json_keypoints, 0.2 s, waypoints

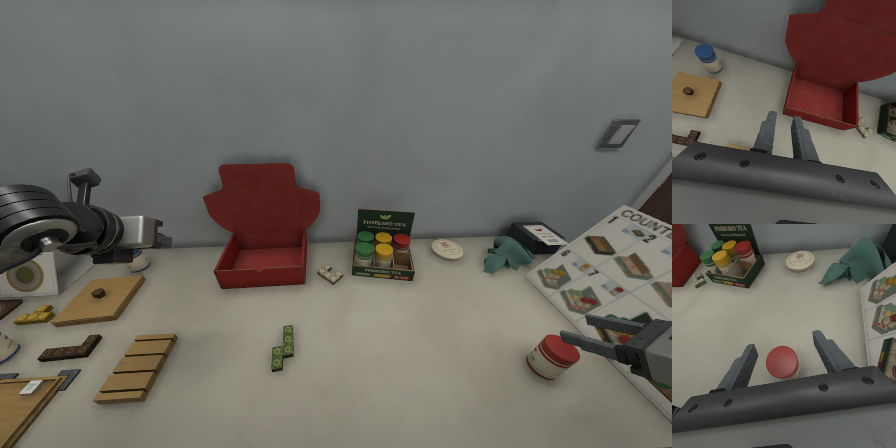R 308 -517 946, 75 22 -62, 28 -96 0, 78. L 522 301 1075, 70 1 -71, 1 -100 0, 22. Base. Camera 128 -11 1359, 82 -11 -56, -13 -99 0
{"right": {"points": [217.5, -543.1, 1019.9, 294.5, -470.4, 945.4, 321.5, -564.2, 945.6]}, "left": {"points": [437.4, 300.2, 1160.7, 521.9, 279.9, 1075.3, 521.6, 321.9, 1075.4]}, "base": [0.0, 0.0, 0.000]}

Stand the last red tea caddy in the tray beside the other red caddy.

{"right": {"points": [188.0, -536.7, 1006.5, 266.0, -464.3, 932.7, 292.2, -558.4, 932.5]}, "left": {"points": [437.5, 300.1, 1160.7, 522.0, 279.8, 1075.3, 521.8, 321.8, 1075.4]}}
